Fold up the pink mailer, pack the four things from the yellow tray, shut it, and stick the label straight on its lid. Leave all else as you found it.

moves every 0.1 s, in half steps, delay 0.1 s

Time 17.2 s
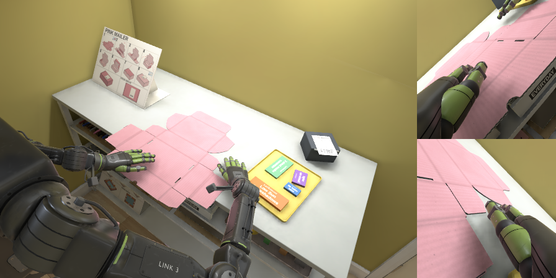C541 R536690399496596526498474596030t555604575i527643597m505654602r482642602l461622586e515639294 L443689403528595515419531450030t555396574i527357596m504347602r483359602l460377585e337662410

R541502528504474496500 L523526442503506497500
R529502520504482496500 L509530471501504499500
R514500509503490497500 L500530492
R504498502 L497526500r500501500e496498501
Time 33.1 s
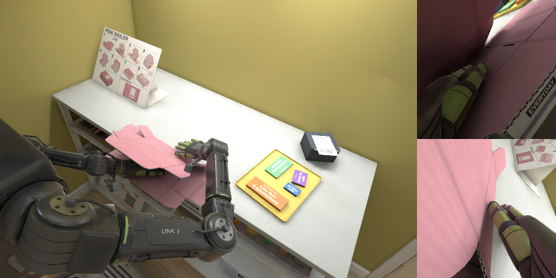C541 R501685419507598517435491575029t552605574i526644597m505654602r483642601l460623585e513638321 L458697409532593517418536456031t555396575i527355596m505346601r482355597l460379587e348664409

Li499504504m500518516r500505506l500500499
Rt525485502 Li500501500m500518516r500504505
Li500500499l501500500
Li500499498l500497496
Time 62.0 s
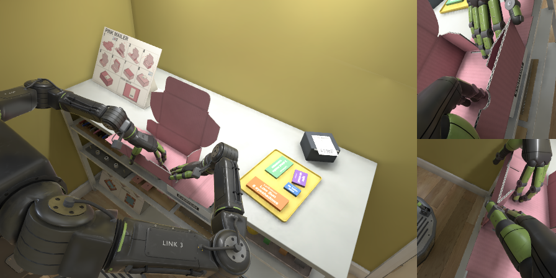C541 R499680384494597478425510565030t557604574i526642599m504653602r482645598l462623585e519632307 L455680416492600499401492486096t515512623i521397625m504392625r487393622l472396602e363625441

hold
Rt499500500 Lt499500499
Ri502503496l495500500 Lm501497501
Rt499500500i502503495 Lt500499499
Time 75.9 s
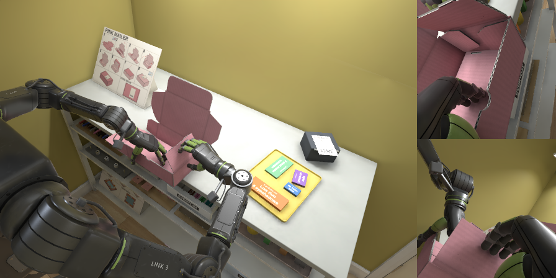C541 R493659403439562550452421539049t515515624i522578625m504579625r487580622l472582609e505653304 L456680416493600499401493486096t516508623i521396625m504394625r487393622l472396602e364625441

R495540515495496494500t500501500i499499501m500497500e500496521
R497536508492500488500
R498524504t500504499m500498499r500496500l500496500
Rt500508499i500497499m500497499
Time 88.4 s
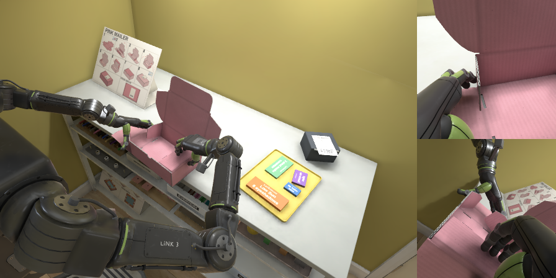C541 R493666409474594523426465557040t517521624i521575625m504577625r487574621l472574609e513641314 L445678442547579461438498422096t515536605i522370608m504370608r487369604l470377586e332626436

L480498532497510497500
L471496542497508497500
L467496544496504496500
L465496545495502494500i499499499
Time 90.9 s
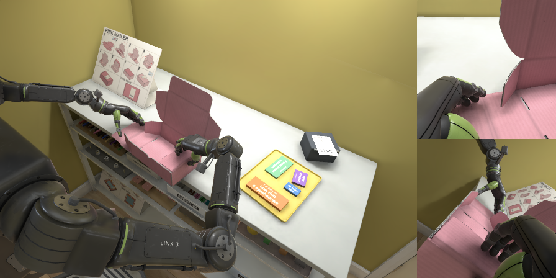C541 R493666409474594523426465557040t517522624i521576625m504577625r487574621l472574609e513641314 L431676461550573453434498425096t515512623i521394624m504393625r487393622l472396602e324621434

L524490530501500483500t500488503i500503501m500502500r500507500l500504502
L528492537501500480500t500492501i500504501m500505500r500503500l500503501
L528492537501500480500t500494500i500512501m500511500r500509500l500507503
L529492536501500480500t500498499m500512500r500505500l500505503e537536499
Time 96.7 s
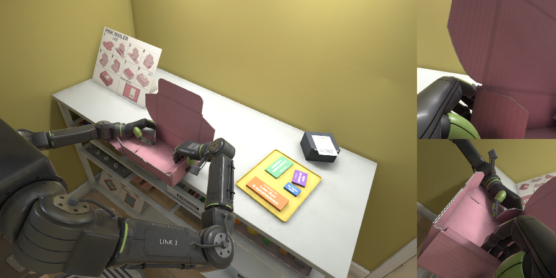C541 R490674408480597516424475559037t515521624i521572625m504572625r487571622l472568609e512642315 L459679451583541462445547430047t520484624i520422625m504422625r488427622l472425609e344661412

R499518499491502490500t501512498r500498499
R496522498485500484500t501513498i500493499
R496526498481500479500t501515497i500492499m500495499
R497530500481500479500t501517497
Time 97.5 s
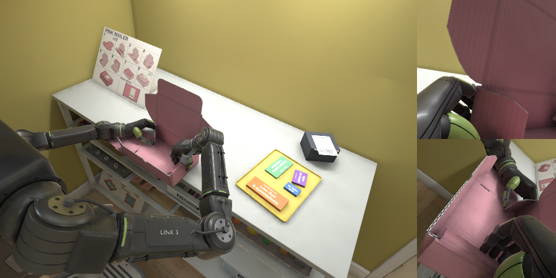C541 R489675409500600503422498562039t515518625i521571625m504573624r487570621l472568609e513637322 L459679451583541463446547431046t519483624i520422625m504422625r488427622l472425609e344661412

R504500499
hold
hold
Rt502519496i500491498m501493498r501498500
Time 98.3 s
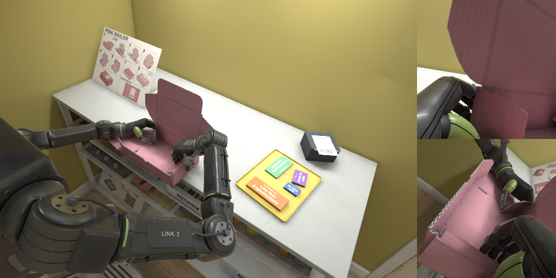C541 R490675409494600507422491561037t515520625i521571625m504572625r488570621l472568609e513639320 L459679452583541461445545430048t518484624i520422625m504422625r488427622l472425609e344661413

Rt501515497i499493499m500495499 L504476507484506506500t502499500
Rt500514498 L504484504488504505500t500497500
Rt500513498i500494499 L503490503493504504500t499492499i500503499m500501500
Rt500512498m500496499 L503494503493504504500t499492499i500504500
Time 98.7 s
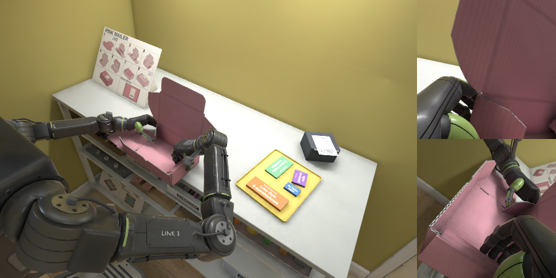C541 R490675409494600507422491561038t516519625i521571625m504572625r488569621l472568609e513639320 L460675453579540454440535428048t516485624i520422625m504422625r488427622l472425609e343655419

Rt500511498i500495499 L503494503494502503500t500493499i500504500m500502500r500501500l500501500
L504496502494502503500t501495500i500504500m500503500r500502500l501502500
Rt500510498r499499500 Li500504500r500503500l501503500
Lt500496500i500505500m500503500r500503500l500503500
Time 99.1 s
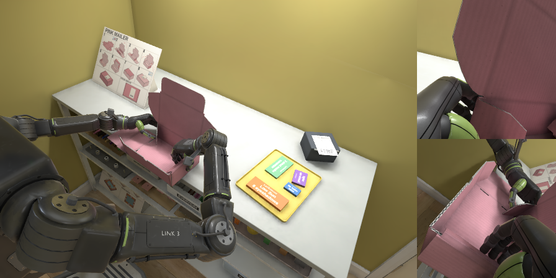C541 R490675409494600507422491561038t516519625i521571625m504572625r488569621l472568609e513639320 L460675454578539451438531428037t516478624i520427625m504425625r488428622l472426609e344653422

Rt500511498 Lt500495499m500503500r500503500l500503500
Rt500513498i500494499 Lt500493499i501506499m500503500l500503500
Rt500514498i500493499 Lt500492499i500506499m500503500r500502500
Lt501493499i500506499m500503500r500502500l500502500
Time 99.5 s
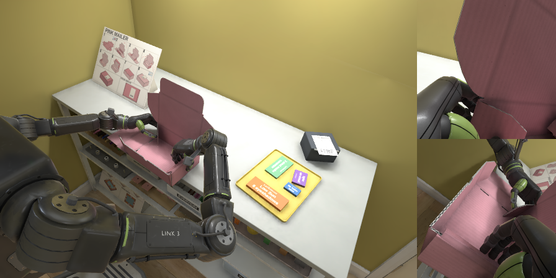C541 R490675409494600507422491561038t516519625i521571625m504572625r487569621l472568609e513639320 L460675454577540451438531428030t516473623i521430625m504428625r488431622l473430609e344653422

Li500505499m500503500r500503500l500503500
Rt499512498i500494499 Lt500499500r500503500
Rt499511498i500495499 Lt500502501i500503500l500502500
Rt499510498 Lt500503501i500502500r500502500l500502500
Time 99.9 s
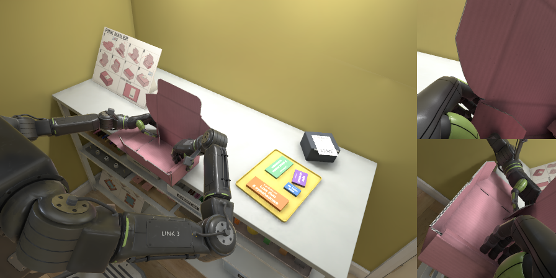C541 R490675409494600507422491561037t515519625i521571626m504572625r487569621l472568609e513639320 L461675454577540451438531428024t516470623i521432625m504432625r488435622l472433609e344653422

hold
L496498501t500501500i500501500
L484494512495504507500t500499500r500499500l500499500
Rt499512498i500494499 L470490524492506512500t500500499i500499500m500499500r500498500l500497500
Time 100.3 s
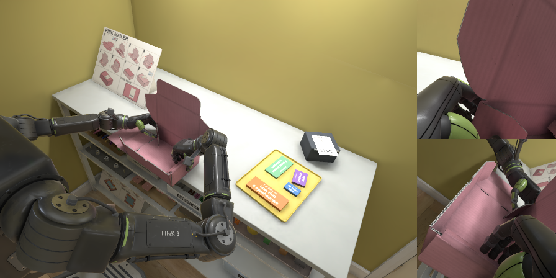C541 R490675409494600507422491562038t515519625i521571625m504572625r487569621l472568609e513639320 L460675454577540450438530428027t516473624i521432625m504432625r488436622l472434609e344653422

Rr501499500 L457484536495508515500t500502500i500497500m500496500r500495500l500495500
L447484534498510518500t500499500i500499500m500499500r500499500l500499500
L444478524504508523500t500506500i500495500m500495500r500490500l500491500e466438534
L447472507510506526500t499509501i500493500m500493501r500490500l500489500e454426533
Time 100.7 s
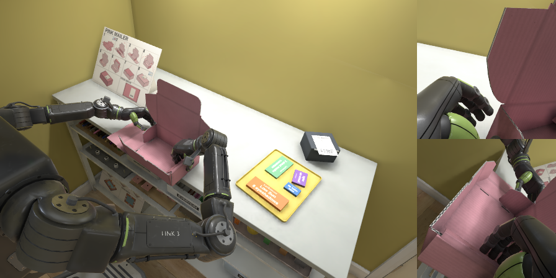C541 R490675409494600507422491562037t515519625i521571625m504572625r488569622l472568609e513639320 L450672461568547444430519431029t516473624i521430625m504429625r488433622l472431609e340644428

L453464486515506529500t499521501i500482500m500484501r500481500l500480499
L456460469520504531500t500507500i500495500m500495500r500494500l500494500
L460456461522504531500t500513500i500488500m500488500r500488499l501491499
L464460460522504531500t500504500i500497500m500496500r500496499l501498500
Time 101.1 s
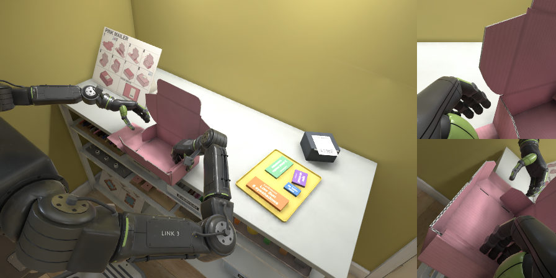C541 R490675409494600507422491562037t515519625i521571625m504572625r488569622l472568609e513639320 L439666458554567450425512435056t515488624i521417626m504418625r488417622l472415610e329627434

L478468455522506531500t500512500i500489500m500489500r500489500l500491497
L496476450522506531500t500506500i500495500m500494500r500494500l500495498
L508482447524508530500t500508500i500492500m500492500r500492500l500493497
L516488446523510528500t500507500i500494500m500493500r500493500l500493497
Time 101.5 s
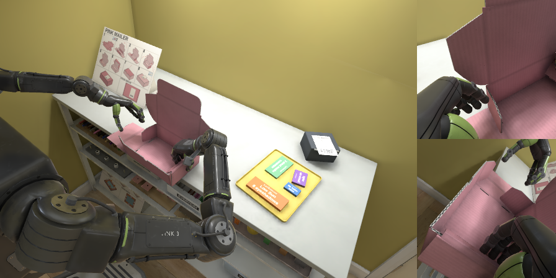C541 R490675409494600507422491562037t515519625i521571625m504571625r488569622l472568609e513639320 L435661449535585461421505439078t515499625i521407626m504407626r488406622l473407608e324613436

L519490443524510527500r500495500l499494497
L519490443524510527500t500504500i500496500m500496500r500496500l499494497
L517490441525510528500
L519490443525510528500t500503499i500497499m500496499r500496500l499495497
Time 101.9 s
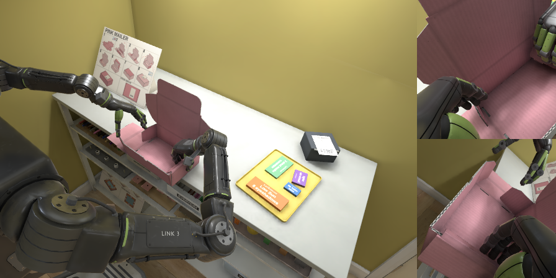C541 R490675409494600506422491562037t515519625i521571625m504571625r488569622l472568609e513639320 L438659437514596475416498446093t515507625i521399626m504400626r487399622l473402606e332610440

L520490442524510527500
L524494440520510525500t500504499i500497499m500496500r500497500l499495497
L540502437513506518500r500498500
L557512432508502509500t500503499i500494498m500498500r500497500l499495497e606502504
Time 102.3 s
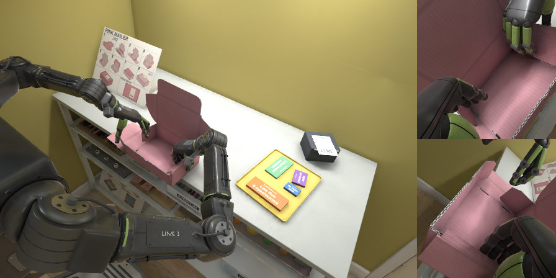C541 R490675409494600507422491562037t515519625i521571625m504571625r488569622l472568609e513639320 L442658426495599491414491450096t515510624i521399626m504395625r487395622l472401605e349608444

L572518427504500504500m500499500
L570518434501498501500
L540512458
Rt500510499 L511502485
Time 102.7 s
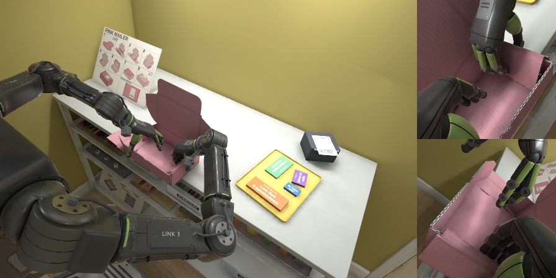C541 R490675409494600507422491562037t515520625i521571625m504571625r488569622l472568609e513639320 L457662412492599493414489450096t515512623i521397625m504394625r487393622l472399604e372610444

hold
hold
Rt500509499i500495499r499499500
Ri500497499m500497499
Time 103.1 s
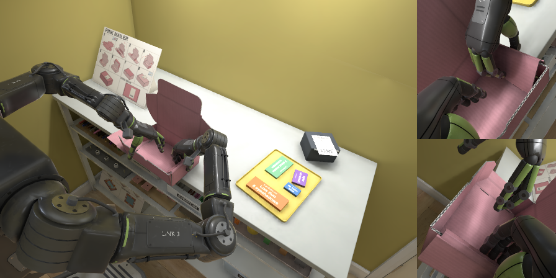C541 R490675409494600507422491562037t515520625i521571625m504571625r487569622l472568609e513639320 L457662411492599493414490450096t515512623i521396625m504394625r487393622l472399604e374611443

Rt500508498m500498499
Rt500507498 L497498500
Ri500496499
Rt500511498i500493499m500496499r500498499
Rt500517497i500491498m500495499
Rt501519496i500490498m500494498
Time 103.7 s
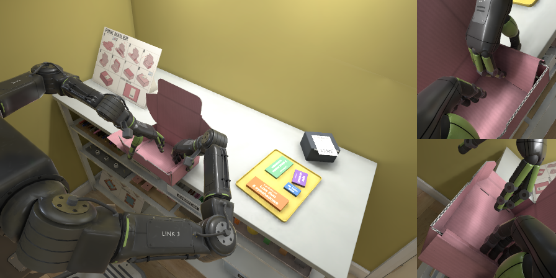C541 R490675409494600506422491561036t515520624i521570625m504571625r487568621l472568609e513639320 L457662411492599493414490450096t515512623i521396625m504394625r487393622l472399604e374611443

R499500499r501498500
Rt500516497i500491498
Rt500515497i500492498
Rt500514498m500496499
hold
Rt500513498i500493499
Rt500512498i500494499
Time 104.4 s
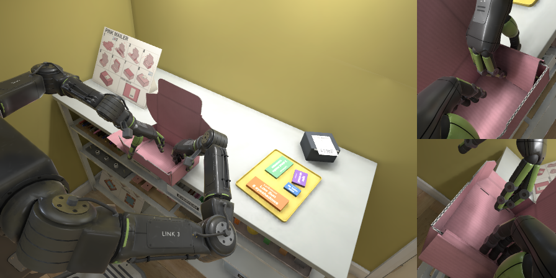C541 R490675409494600506422491562035t515521625i521570625m503571625r488568621l472568609e513639320 L457662411492599493414490450096t515512623i521396625m504394625r487393622l472399604e374611443

Rt500511498 Ll500497498
Rt500510498i500495499m501497499
Rt500509499
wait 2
Rm500498500
Rt500509498i500496499
Rr500499500
Rt500508498
Rt500509498i500495499
Rt500510498r500498499
Rt500513498i500493499m500497499
Rt500514498m500496499
hold
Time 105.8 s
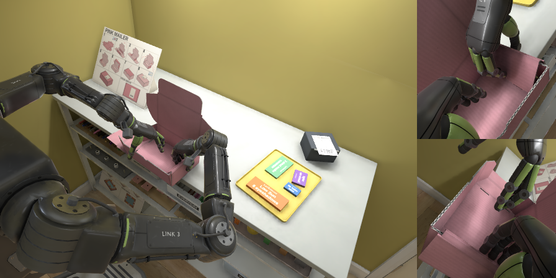C541 R490675409494600507422491562035t515520624i521570625m504570625r488568621l472568609e513639320 L457662411492599493414490450096t515512623i521396625m504394625r487393622l473399604e374611443

Rt500513498
Rt500511498m500497499
Rt500510498i500496499r500499500
Rt500508499m500498500 L499504501
L500524503
L500544503501500499500
L500554503
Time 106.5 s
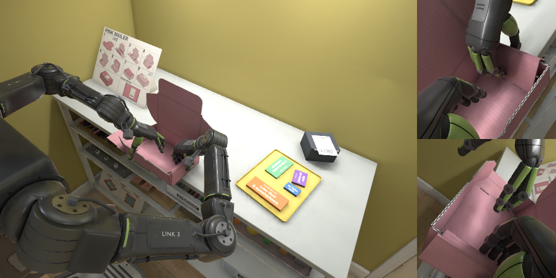C541 R490675409494600506422491562035t515520624i521570625m504571625r487568621l472568609e513639320 L457664412492599493414490450096t515512623i521396625m504394625r487393622l473399604e374612443

L500552503500502497500
L500548503e496520496
L500544503500502500500
L500538503498504504500
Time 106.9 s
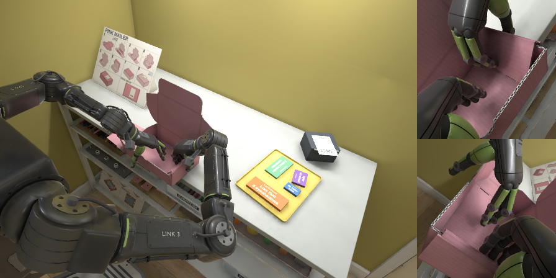C541 R490675409494600506422491562036t515520625i521570625m504570625r487568621l472568609e513639320 L457676413493600493414491450096t515512623i521396625m504394625r487393622l473399604e373618442

R499500499501500501500t500505499i500498499m500499499r500499500 L497532503498510504500
R497498497504502507500t500501500i500499500m500499500r500499500 L491522505498518504500
R497496497505504509500t500498500i500502500m500502500r500502500l500502500 L487520509497526506500m501496501
R497496500504504507500t501497500i500504500m500504500r500504500l500504500 L485520513495532507500
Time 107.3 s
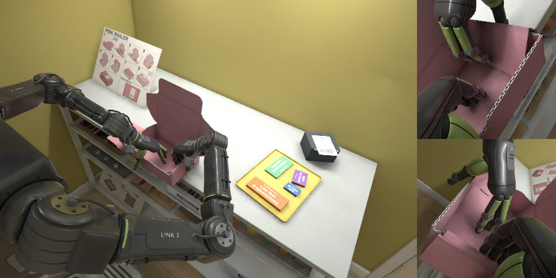C541 R490675408492599508422489562037t514519625i521570625m504571625r487568621l472568609e513639319 L458680414493600495410491457096t515512623i521396625m503396624r487393622l473398604e372619442

Rl500504500 L485520513495534507500m502495501
R499498501501502501500t501499500 L485520513495534507500
L487518512497532508500m502494502
Rt501501500 L490518507495520510500t500499500
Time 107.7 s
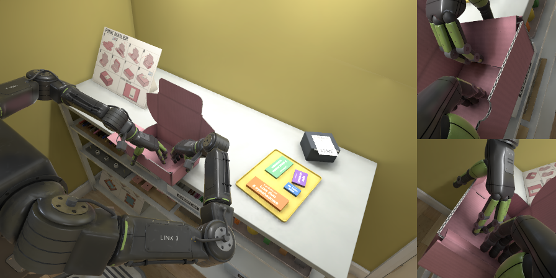C541 R489674408489599510424485563045t514515625i522574625m504574625r487572621l472572609e512640318 L456680417493600498402492479096t515513623i521396625m504396624r487393622l473398604e366617443

Lm501494502
L493520498m501493501
Rt501502500
Rm500500501 Lm501492501
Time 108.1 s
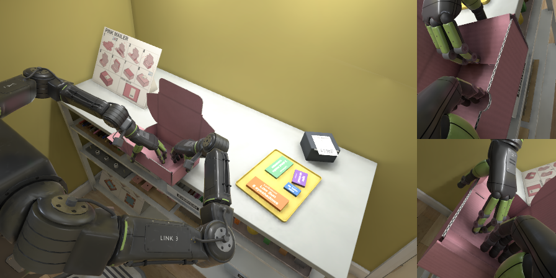C541 R489674408489599510424485563045t514515625i522574625m504575625r487572621l472573609e513640317 L456680418493600498401493487096t515512623i521396625m504396625r487393622l473398604e365616443

Rt502502500
hold
R500500497t501503500 Lm501491500
Lt500499499
Rt501503499m500500499 Lt500497500m501491499
Lt500496501m501490499
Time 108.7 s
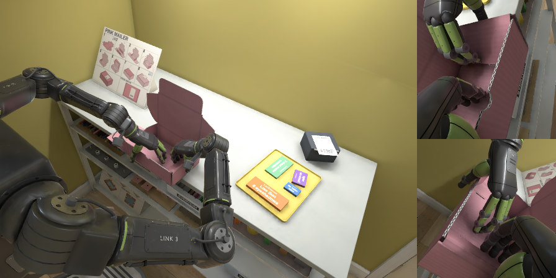C541 R489674408489599510424485563045t515515625i521574625m504575626r487572621l472573609e513640317 L455680418493600498401493488096t516511623i521396625m504395626r487393622l473398603e365616443

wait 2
Rt500504500i500501500l500502500 Lm501490499
Rt500507500i499499500m500499500l501500500
Rt500510499i499496500m500498500r500499500
Rl500499500 Lm501492499
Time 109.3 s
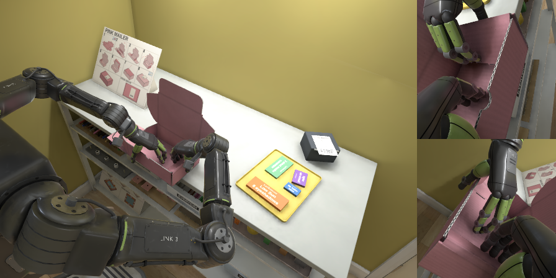C541 R489674408489599510424485563044t515516624i521575625m504575625r487573621l473574609e513640317 L455680418493600498401493487096t516508624i521396625m504392625r487393622l472397603e365616443

Rt500507499i500497500m500498500l500499500
Rt500504500i500499500 Lm501495500
Rt500503500i501500500m500501500l500499500
Rt500502500i500501500 Lm501496501
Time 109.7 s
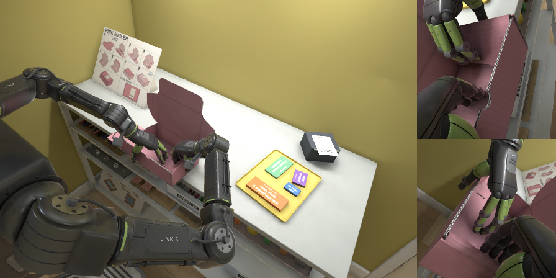C541 R489674408489599510424485563041t515518624i521573625m504574625r487572621l473572609e513640317 L455680418493600498401493487096t516508624i521396625m504390624r487393622l472397603e365616443

Rt500502500 Lm501497501
Rt500501500 Lm501498501
hold
Lm501499501
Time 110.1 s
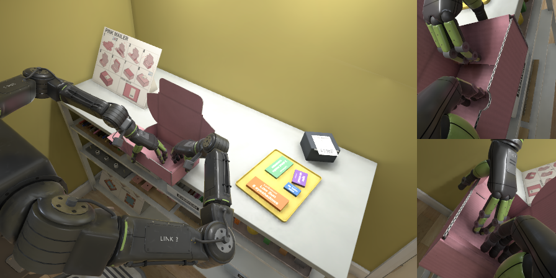C541 R489674408489599510424485563043t515517624i521574625m504575625r487572622l473572609e513640317 L455680418493600498401493487096t516508624i521396625m504391625r487393622l472397603e365616443

hold
Lm501500501
Ri500501500
Rt500501500 Lm500500501
Lm500501502
hold
Lm501502502
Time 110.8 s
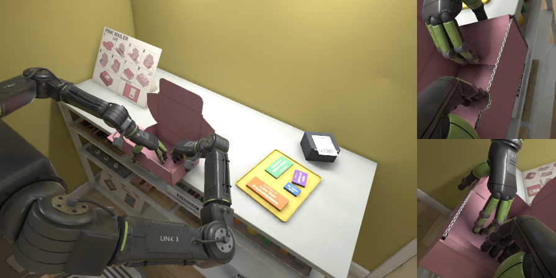C541 R489674408489599510424485563044t515517625i521575625m504575625r487572622l473572609e513640317 L456680418493600498401493488096t516508624i521396625m504391625r487393622l472397603e365616443

hold
Lm501502502
Lm501503502
hold
hold
Lm501504502
hold
hold
Lm500505502
hold
Lt499500500
Lm501505503
Lm501506503
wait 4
Lm501506502
Lm501507502
Lt500500499
Lt501500500
Lt501499500
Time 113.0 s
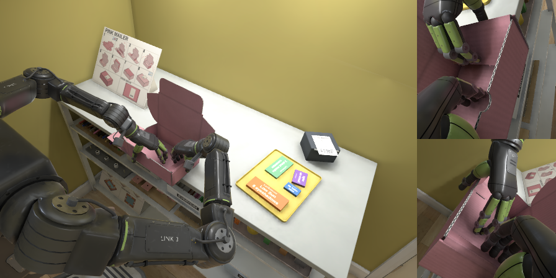C541 R489674408489599510424485563044t515517625i521575625m504575625r487572622l473572609e513640317 L456680418493600498401493488096t515508623i521396625m504393625r487393622l472397603e365616443

Lt500499500
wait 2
Lm500507502
hold
Lm500508503
hold
Rt500503500i500499500 Lm501508503
R501502499503500506500t501512498i500494499m500497499r500499500
R506506495508500512500t502523495i500489498m500494499r500497500
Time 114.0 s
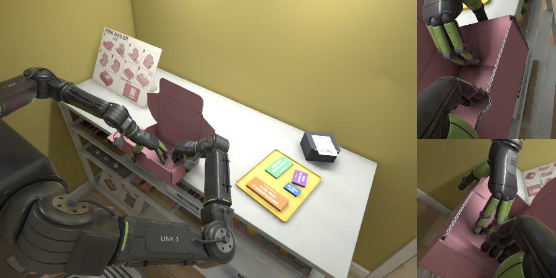C541 R489674408489599510424485563044t515517625i521575625m504575625r487572622l473572609e513640317 L456680418493600498401493488096t516508623i521396625m504393625r487393622l472397603e365616443

R504510496504500504500t502532491i500485497m500492498r500496499
R497512500495500494500t502525493r500496499
R490510507488500487500t501518495i500490498m500495500l500496500
R484512509485498484500t500510498i500497500m500498501
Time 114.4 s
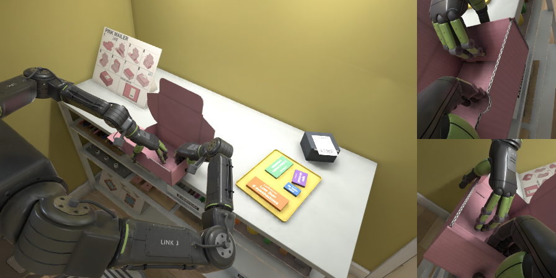C541 R491676407487598511425483564020t516531622i521564624m504567623r487568621l473572609e512641315 L456680418493600498401493488096t516508623i521396625m503394625r487393622l472397603e365616443

R482514510485498481500t499504500i500502501m500501501
R499496501504500504500t499501500i500505501m500503501r500501501 L497500503500500500500m502507502
hold
Rt501507499i500497500m500498500l500497500 Lm501504501
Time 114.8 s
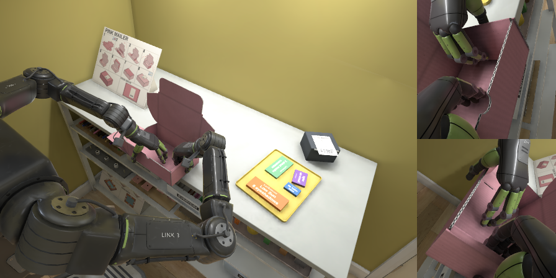C541 R491677407494600505423492564024t515528623i521565624m504567624r487568621l473568609e513640318 L456680419495600499401495487096t516508623i521396625m504396626r487393622l472397603e364616443

Rt501505500r500499500
Lm501500500
Rt501506499i500496499m500497500l500498500 Lm501499500
Rt500504499r500499500l500498500 Lm501498499
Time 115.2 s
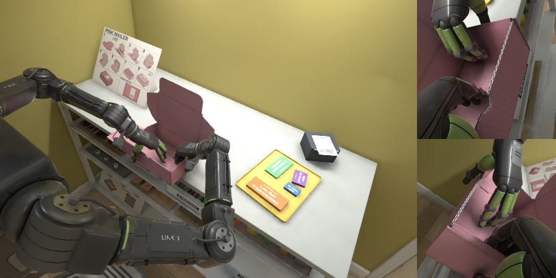C541 R491676407491599508424488564021t515530624i521565625m504566625r487568622l472565609e513640317 L456680419494600499401494487096t516508623i521396625m504398627r487393622l472397603e364616443

Rt500502500i500498500l500498500
Rt500501500i500499500m500499500 Lm500497499
Rt500499500 Lm500497499
Ri499500500 Lm500496499
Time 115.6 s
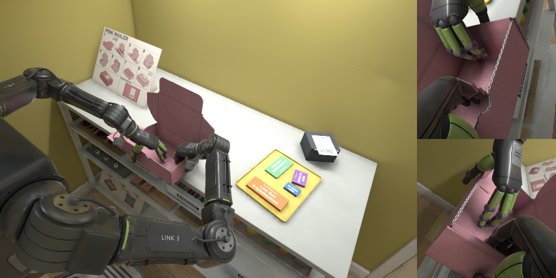C541 R491676407491599508424488564021t515529624i521564625m504565625r487567621l472563609e513640317 L456680419494600499401494487096t516508623i521396625m504397626r487393622l472397603e364616443

Rm501500500 Lm500496500
Rm500501500
Rt501501500 Lm500497500
Ri501500500
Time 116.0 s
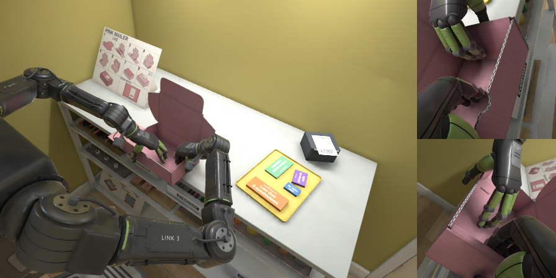C541 R491676407491599508424488564024t515527624i520565625m504566625r487567621l472563609e513640317 L456680419494600498401493487096t516508623i521396625m504394625r487393622l472397603e365616443

Rt501501500
hold
Rt500501500
hold
hold
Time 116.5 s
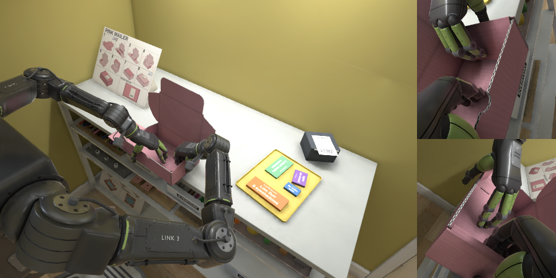C541 R491676407491599508424488564025t515526624i521566625m504566625r487567621l472563609e513640317 L456680419494600498401493487096t516508623i521396625m504393625r487393622l472397603e365616443

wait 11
Lm500499500
Lm500499501
hold
hold
hold
hold
L499500499
Lm500499499
hold
hold
R497506500492500491500 L495510494497502508500m500499500
R497514503485500484500t501506499i499497500m500498500 L492518491495502512500
R499510501491500490500t502515496i499492498m500496499r500498500 L490520492495502512500
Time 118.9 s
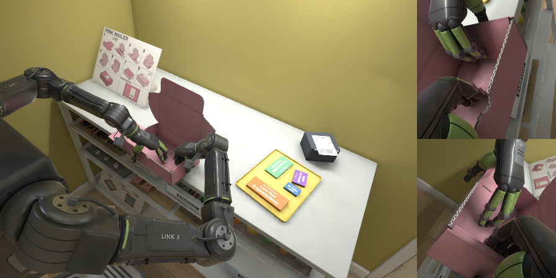C541 R491677407495600504424494564025t515526624i521566625m504566625r487567621l472563609e513640318 L456680419492600498401492488096t516508623i521396625m503393624r487393622l472397603e365616443

R503504500503502503500t503525492i499487496m500493498r500497499 L490522492
R503500497511500512500t503530489i500486495m500493497r500496499 Lm503502502
R503498497513500515500t503527489
R501496499513500515500t503525490i500488496m501494498l500497500 Lm504502503
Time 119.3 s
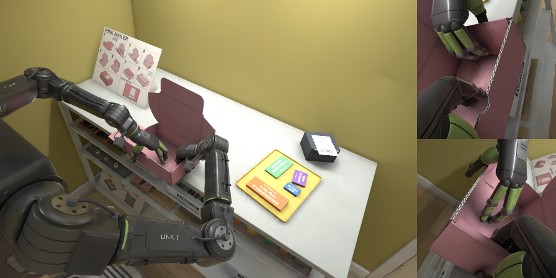C541 R492679406493600505424491565010t516535623i521559624m504561623r487563621l472563609e513640318 L456680418492600498401491488096t516508623i521396625m502392623r487393622l472397603e366616443

R499494499515500516500i499487496r500498500
R500492497516500518500t502522491i499486495m500493498 Lm504502503
R501490499516500518500l501497499 Lm504502503
R500488500517500519500t502521491i499488495m500495498r500498500
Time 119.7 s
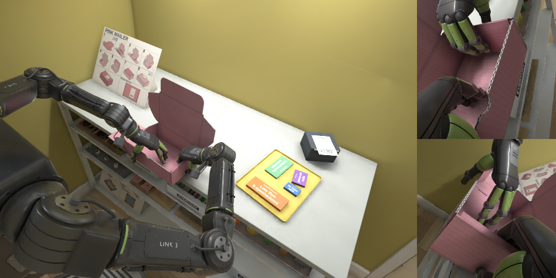C541 R493679406482597515426477563006t516538622i521557624m504559624r487561621l472562610e512643313 L456680418492600498401492488096t516508623i521396625m503393624r487393622l472397603e365616443

R500486500517500519500 Lm505502503
R500486500515502516500l501497499
R501488501511502512500i500490495r501498500 L490522492m505503503
Rt503524490m500497499l501498500
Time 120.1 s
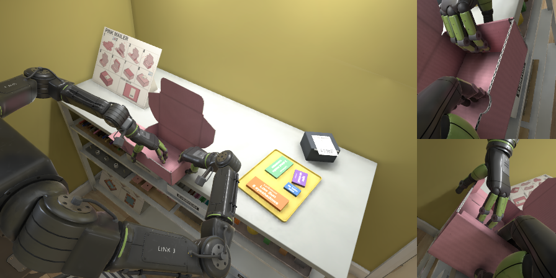C541 R493678406472593523429464560007t515535623i520556624m504558624r487560621l472562609e510646311 L456680419492600498401492488096t516508623i521396625m503393625r487393622l472397603e365616443

Ri500491496r500498499
Rr500498499
R500490500
Lm505503502
hold
Rl500497499
Rt502525489
Lm505504501
Rl500498500
L489522491495502512500
Ri500492496 L489522491
